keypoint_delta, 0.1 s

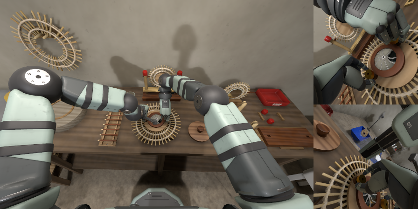R 53 568 374, 0 100 0, -3 0 -100, 17, tips 14 19 105, 13 59 105, 5 38 52, -8 36 47. L -61 571 377, 0 100 -1, -16 -1 -99, 17, tips 11 -19 104, 12 -59 105, 5 -38 53, -8 -35 48. Base. Head 0 50. Camera 648, 0 77 63, 100 0 0

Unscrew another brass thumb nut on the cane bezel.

R500500500502500505498500496t500498500i500502500m500499504r500499503 L500500500497501496502501504t500502500i500498500m500501505r500501504 B500500500
